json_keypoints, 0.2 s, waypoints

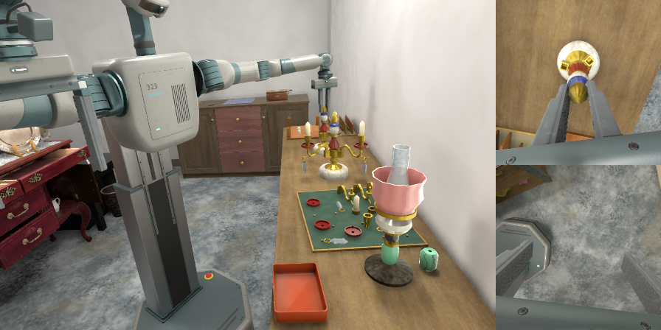R 453 -479 441, 0 0 -100, 0 -100 0, 128. L 262 900 241, 0 0 -100, -63 -78 0, 25. Base. Camera 928 -609 594, -59 72 -37, 79 60 -9
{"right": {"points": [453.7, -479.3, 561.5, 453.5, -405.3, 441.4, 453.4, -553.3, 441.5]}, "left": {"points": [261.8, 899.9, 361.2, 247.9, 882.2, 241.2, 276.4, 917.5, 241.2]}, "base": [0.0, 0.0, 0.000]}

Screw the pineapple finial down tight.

{"right": {"points": [453.9, -478.4, 561.7, 453.8, -404.6, 441.6, 453.7, -552.6, 441.8]}, "left": {"points": [261.3, 899.2, 352.7, 252.0, 894.9, 232.7, 270.8, 903.1, 232.7]}}
